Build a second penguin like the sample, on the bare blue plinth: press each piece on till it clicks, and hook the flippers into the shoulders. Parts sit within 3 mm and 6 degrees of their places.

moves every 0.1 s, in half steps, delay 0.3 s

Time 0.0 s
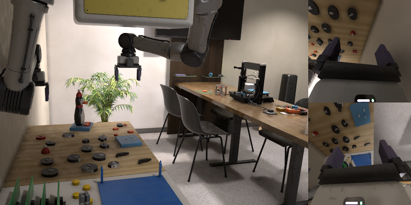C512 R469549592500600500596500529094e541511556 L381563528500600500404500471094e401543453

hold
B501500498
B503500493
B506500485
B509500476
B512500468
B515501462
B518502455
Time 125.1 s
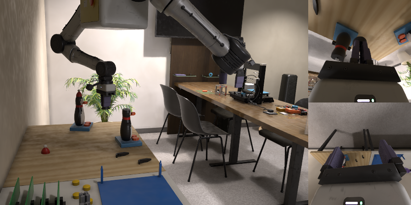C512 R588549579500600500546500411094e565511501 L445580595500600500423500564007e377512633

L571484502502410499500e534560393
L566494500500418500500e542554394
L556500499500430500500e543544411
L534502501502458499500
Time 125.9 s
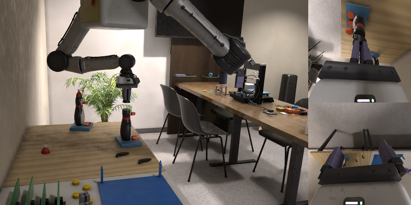C512 R588549579500600500546500411094e565511501 L468573595500600500408500462007e386530601

L499528498
L499534498
L500528500
L500522500
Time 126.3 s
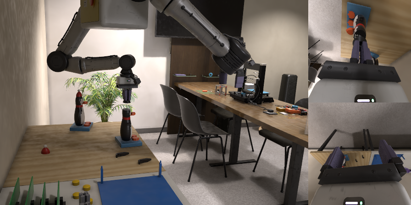C512 R588549579500600500546500411094e565511501 L468575596500600500408500462007e386530600

L500518500
L500516500
L500516500
L500518500
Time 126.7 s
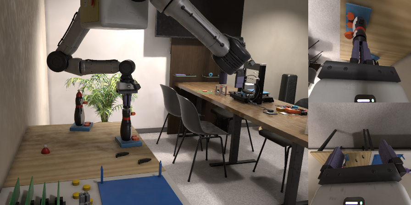C512 R588549579500600500546500411094e565511501 L468581595500600500408500462007e386530600

L500524500
L498526499
hold
hold
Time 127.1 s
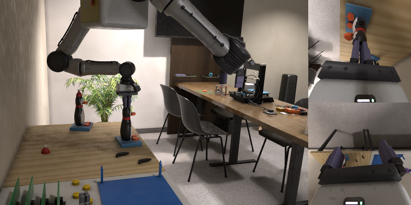C512 R588549579500600500546500411094e565511501 L468582596500600500408500462007e386530600

L498512499
L500502500500500500510e500502508
L500500500500500500508
hold
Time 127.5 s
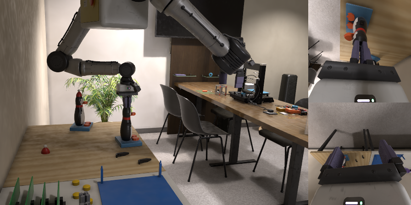C512 R588549579500600500546500411094e565511501 L468582596500600501408500462007e386530600

hold
hold
hold
L499496498
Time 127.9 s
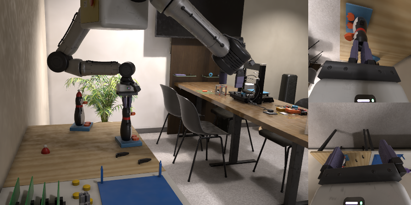C512 R588549579500600500546500411094e565511501 L468582596500600501408500462015e386530601

L493474496500502500500
L478454490500504500500
L440472473500508500500
L404504457500512500537e418430503
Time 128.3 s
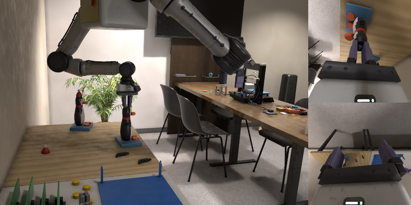C512 R588549579500600500546500411094e565511501 L467580595500600500407500462015e386530601

L385528446500514500500e412416506
L385538448500514500500e423416506
L387544447498514501500e436422502
L387546447498514501500e450432500
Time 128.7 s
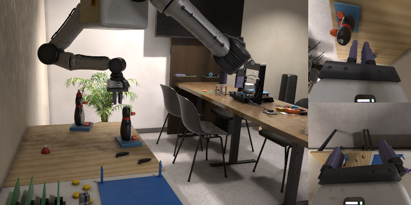C512 R588549579500600500546500411094e565511501 L451579588500600501405501469015e372517601

L390548448500512500500e465448524
L391552448500514500500e487474558
L394558451500514500500e504492563
L395562453500514500500e502498529
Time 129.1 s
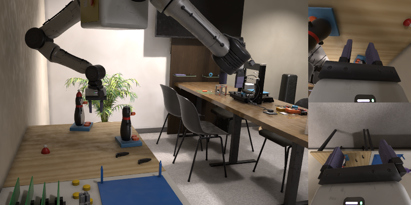C512 R588549579500600500546500411094e565511501 L427588577500600500402500479047e360503603

L397564453498514501500e497496488
L396566451499514502500e494498466
L399566452501514502500e498502457
L403566453500512500500e501508452
